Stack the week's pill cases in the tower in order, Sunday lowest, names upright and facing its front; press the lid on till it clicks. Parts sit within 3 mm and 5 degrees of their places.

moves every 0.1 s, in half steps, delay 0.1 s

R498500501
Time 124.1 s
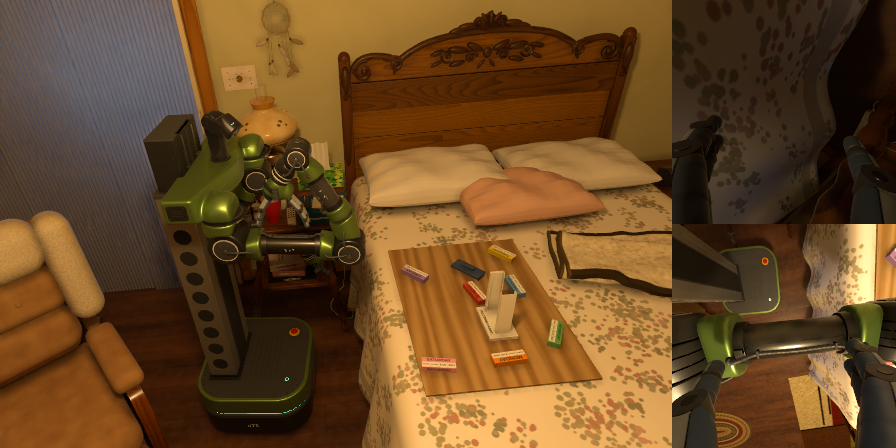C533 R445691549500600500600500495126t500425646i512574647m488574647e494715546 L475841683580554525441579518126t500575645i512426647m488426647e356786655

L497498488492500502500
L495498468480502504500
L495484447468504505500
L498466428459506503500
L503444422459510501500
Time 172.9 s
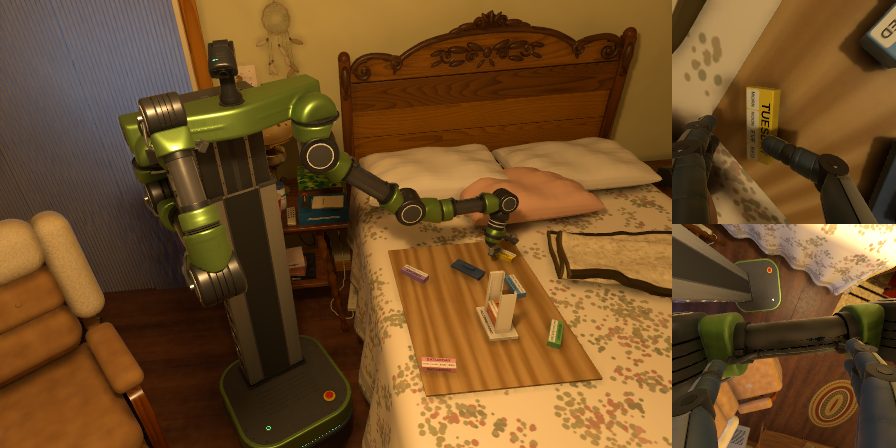C533 R401629482500600500550500413126t500425646i512574647m488574647e425652439 L631773600525594523430534437048t500487632i512421645m488422645e544707586

L495530504
L496532501
L498530501
L496526499
L496520501
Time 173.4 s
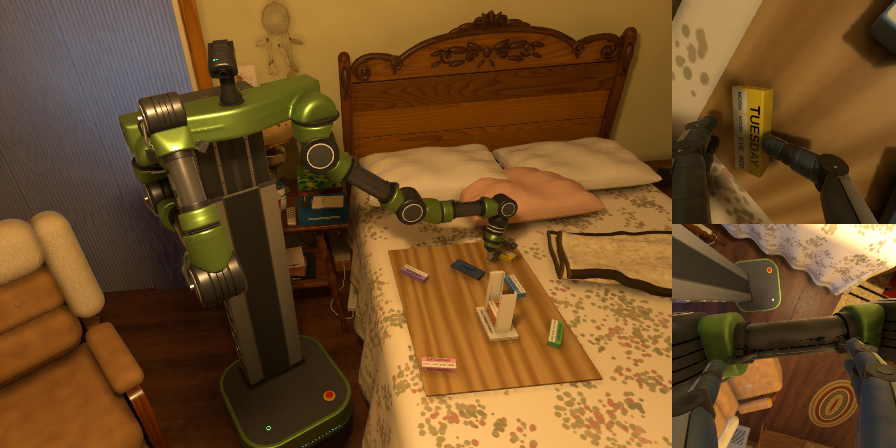C533 R401629482500600500550500413126t500425646i512574647m488574647e425652439 L631779600525594523430534437048t500487632i512421645m488422645e545706586

L496512501
hold
L498500501
hold
hold
hold
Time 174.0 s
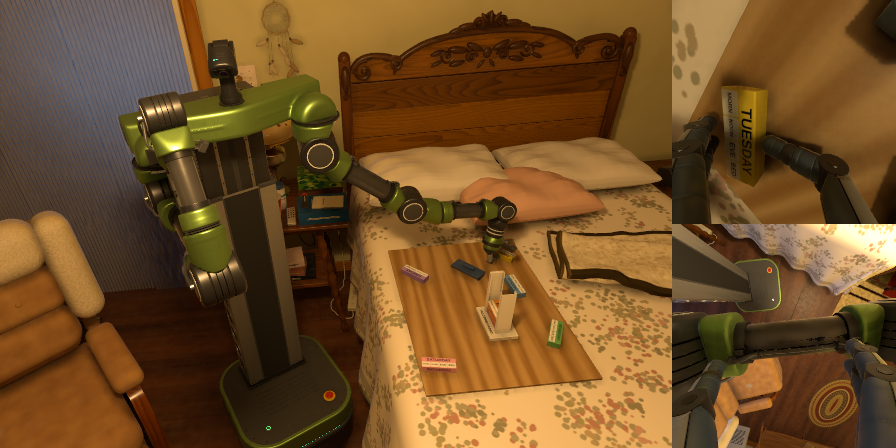C533 R401629482500600500550500413126t500425646i512574647m488574647e425652439 L631781600525594523430534437048t500487632i512421645m488422645e545705586

Lt500495495i500503500m500504500
Li500511504m500513505
Lt500496496i500513504m500514504
Li500513504m500514504
Li500510502m500510502
Li500510502m500512502
Lt500498499i500512502m500514502
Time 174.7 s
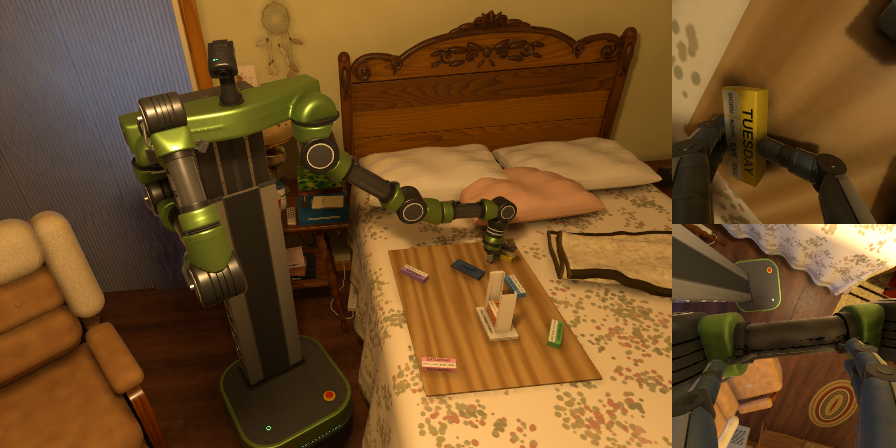C533 R401629482500600500550500413126t500425646i512574647m488574647e425652439 L631781600525594523430534437031t500483628i512434649m488435649e545705586

Li500514502m500516502
Lt500495497i500516502m500519502
Lt500494496i500517503m500519503
Lt500491493i500519502m500519502
hold
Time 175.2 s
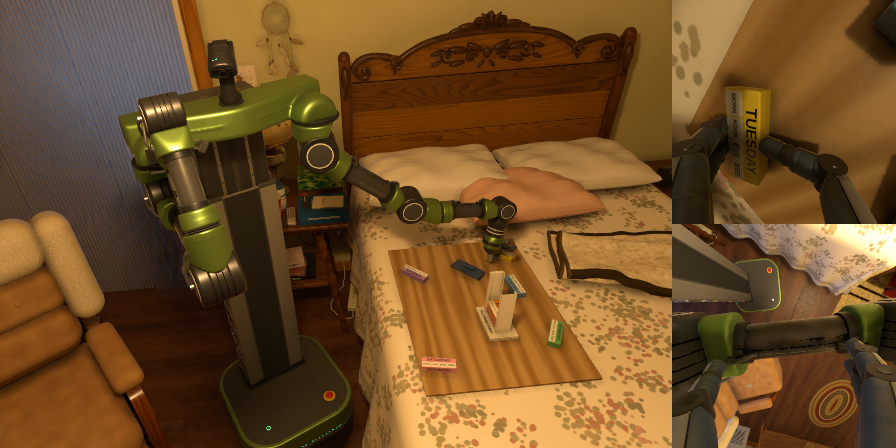C533 R401629482500600500550500413126t500425646i512574647m488574647e426652439 L631781601525594523431534437029t500485630i512439649m488439649e545705586

hold
L496484499
L496462499t500496496
L502434499500496500500t500493493
L507414496498490501500t500490490
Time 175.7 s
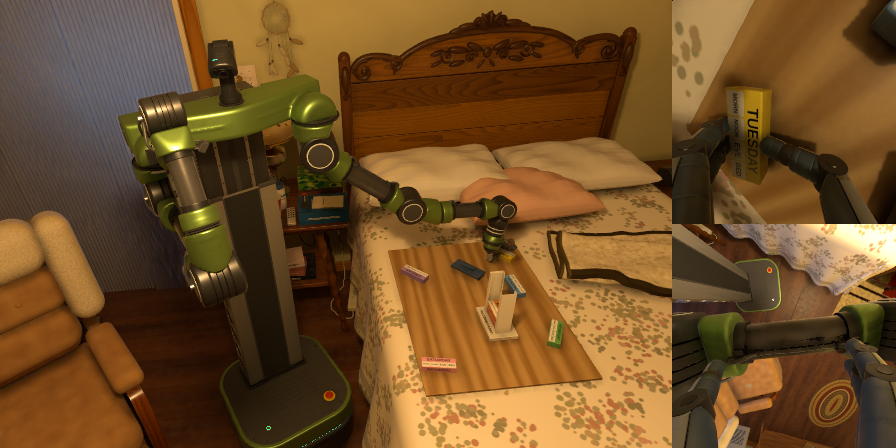C533 R402629482500600500550500413126t500425646i512574647m488574647e426652439 L631778600525594523430534437028t500487631i512441649m488442649e544706586

L509406487490472501500t500486486
L508410479480456504500t500485485
L496434472471444508500t500485485
L485460469464442512500
L477498471463450510500
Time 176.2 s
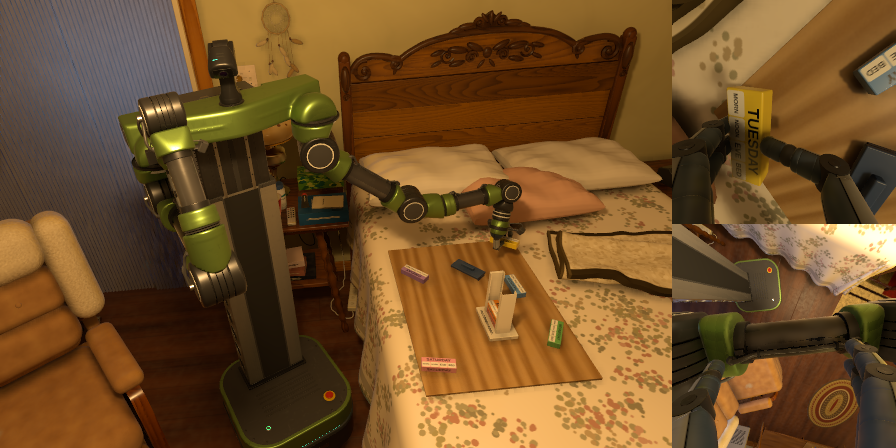C533 R401629482500600500550500413126t500425646i512574647m488574647e425652439 L632762597517597518448525418028t500486629i512441649m488441649e546704588

L476524480471464506500
L480528489480478504500
L488518493
hold
hold
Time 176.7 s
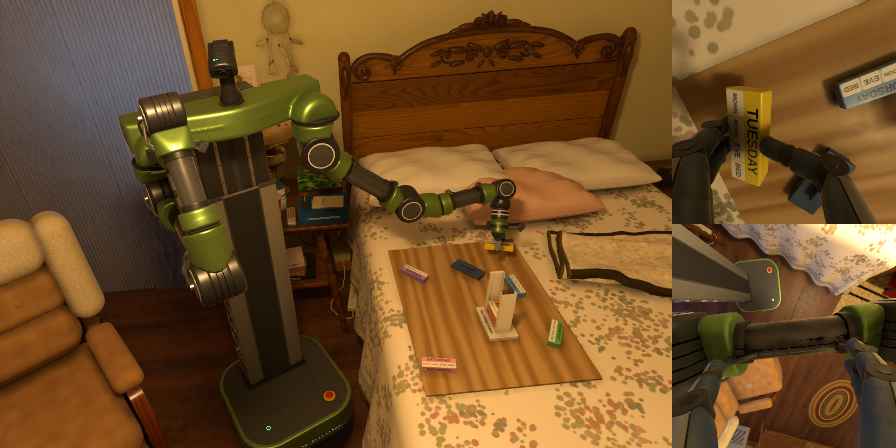C533 R401629482500600500550500413126t500425646i512574647m488574647e425652439 L629765593511599505466508406028t500486629i512441649m488441649e544706590

L498498501
hold
R496496501 L499492502
R496482501e502484501 L498480501e502482499
R496464501e502466501 L498460501e500466500
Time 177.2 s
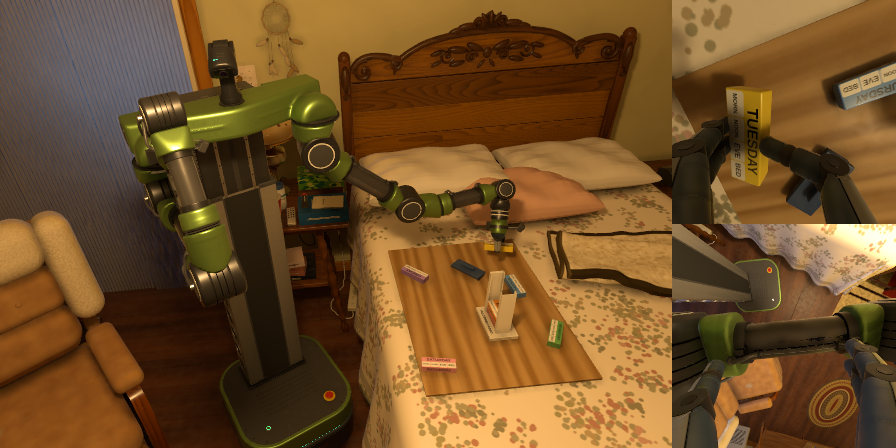C533 R401628482500600500550500413126t500425646i512574647m488574647e425652439 L629765593510599505466508406028t500486629i512441649m488441649e544706590

R496446501e502448501 L496444501e500452500
R494440502e502444501 L496438501e500446500
R494444502e502448501 L496442501e500444500
R496460501e503462503 L498456501e502448499
Le502464499
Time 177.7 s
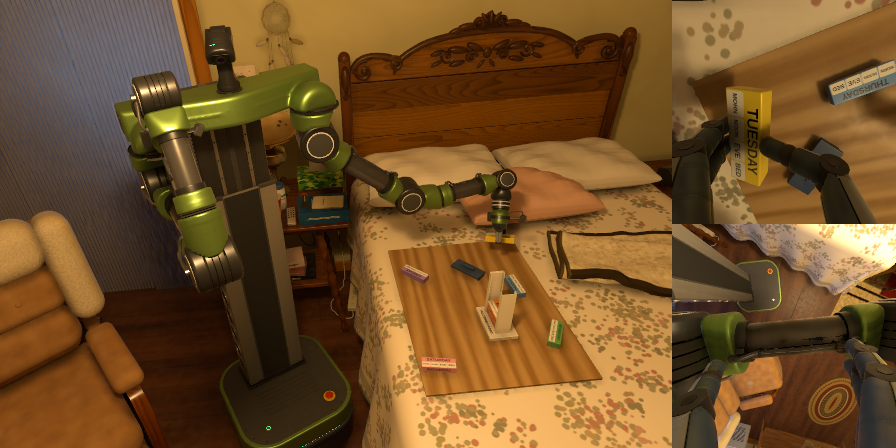C533 R401617482500600500550500413126t500425646i512574647m488574647e425641439 L629754593511599505466508406028t500486629i512441649m488441649e544696590

hold
hold
R496498501
hold
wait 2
B505498499
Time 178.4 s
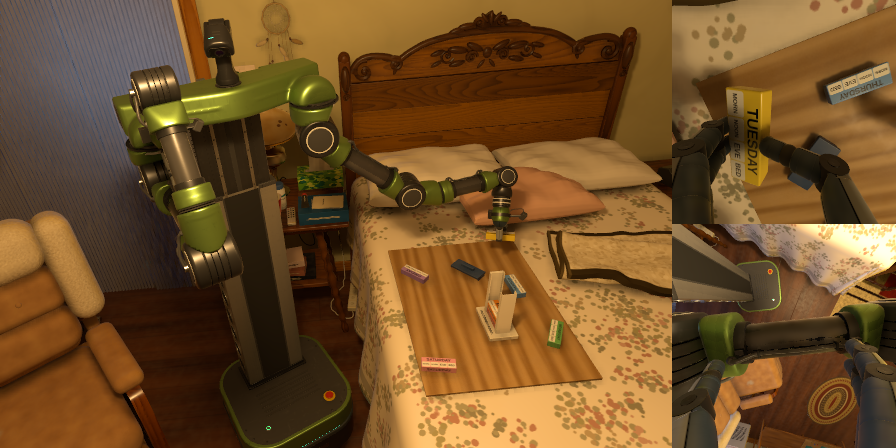C533 R401616482500600500550500413126t500425646i512574647m488574647e425640439 L629753593510599505466508406028t500486629i512441649m488441649e544694590

B515493496
B527487493
B537482491
B545478489
B549475488
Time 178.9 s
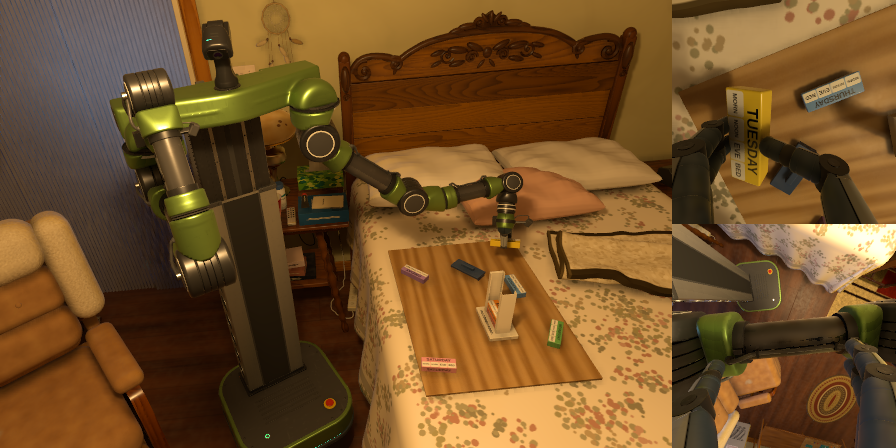C533 R400616469500600500548500412126t500425646i512574647m488574647e422640421 L630753575511599504464508407028t500486629i512441649m488441649e545694569

B549475488
B546477489
B540480490
B532485492
B521490494
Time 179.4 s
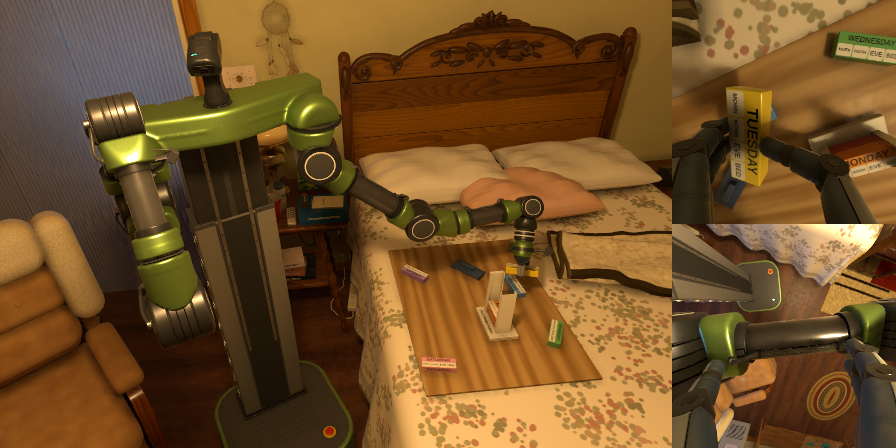C533 R398616441500600500544500410126t500425646i512574647m488574647e419640396 L632753538511599504460508409028t500486629i512441649m488441649e547694539

B509496497
B507497498
B516495496
L498498499 B528490494
B539486491
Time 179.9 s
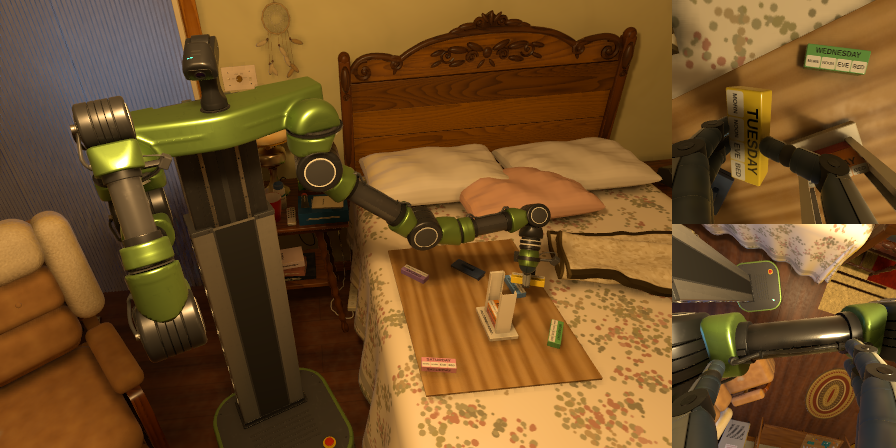C533 R397615437500600499543499410126t500425646i512574647m488574647e418640387 L632753528511599503459507409028t500486629i512441649m488441649e548694528

B547482489
B551481488
B550481488
B547482489
B541485491
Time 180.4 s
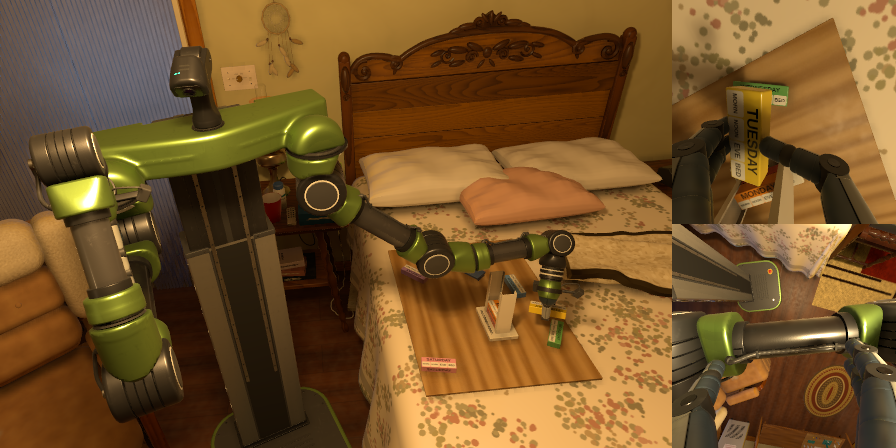C533 R396617406500600501539501408126t500425646i512574647m488574647e414640359 L635753489511599504455508411028t500486629i512441649m488441649e550694494

B533488492
B522492494
B511496497
hold
hold
